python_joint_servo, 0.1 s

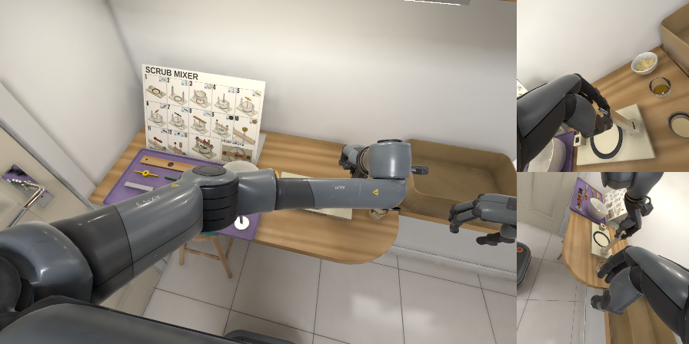R joints -62 128 10 97 11 38 57, 445 -400 184, 0 -1 -100, 47 88 -1, 35, tips 17 21 123, 26 72 125, 6 73 124, -13 41 67. L joints 60 -3 -72 61 18 -83 91, 591 -158 144, 0 3 -100, -97 -23 -1, 4, tips 17 -32 123, 25 -59 125, 6 -45 64, -14 -43 57. Torso joints 805. Base. Head 11 53. Camera 123 15 712, 59 12 -80, 20 -98 0
right.servo_j([-1.087, 2.238, 0.168, 1.696, 0.190, 0.668, 0.994])
right.gripper.move(0.035)
right.move_thumb(0.017, 0.021, 0.123)
right.move_index(0.026, 0.072, 0.125)
right.move_middle(0.006, 0.073, 0.124)
right.move_ring(-0.013, 0.041, 0.067)
left.servo_j([1.045, -0.054, -1.256, 1.068, 0.313, -1.453, 1.594])
left.gripper.move(0.004)
left.move_thumb(0.017, -0.032, 0.123)
left.move_index(0.025, -0.059, 0.125)
left.move_middle(0.006, -0.045, 0.064)
left.move_ring(-0.014, -0.043, 0.057)
torso.move(0.805)
base.move(0.000, 0.000, 0.000)
head.move(0.200, 0.920)

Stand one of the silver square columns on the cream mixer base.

right.servo_j([-1.084, 2.237, 0.166, 1.696, 0.188, 0.670, 0.997])
left.servo_j([1.072, -0.080, -1.276, 1.031, 0.334, -1.478, 1.627])
left.gripper.move(0.001)
left.move_thumb(0.019, -0.040, 0.121)
left.move_index(0.023, -0.050, 0.123)
torso.move(0.804)
base.move(0.000, 0.000, -0.001)
head.move(0.197, 0.919)
